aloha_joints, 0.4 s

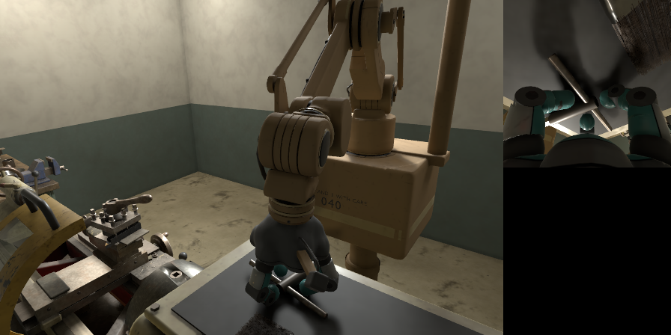R joints -14 59 117 -4 92 82, 720 157 1299, -1 -8 -100, 37 -93 7, 39, tips 0 -30 109, 26 15 109, -26 15 109. Torso joints 486. Camera 1040 385 1623, -70 -63 -34, -65 76 -5
[-0.248, 1.038, 2.035, -0.078, 1.603, 1.437, 0.29, 0.000, -0.030, 0.109, 0.026, 0.015, 0.109, -0.026, 0.015, 0.109, 0.486]

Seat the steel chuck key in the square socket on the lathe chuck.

[-0.248, 1.043, 2.038, -0.078, 1.604, 1.437, 0.25, 0.000, -0.025, 0.109, 0.022, 0.013, 0.110, -0.022, 0.013, 0.110, 0.486]
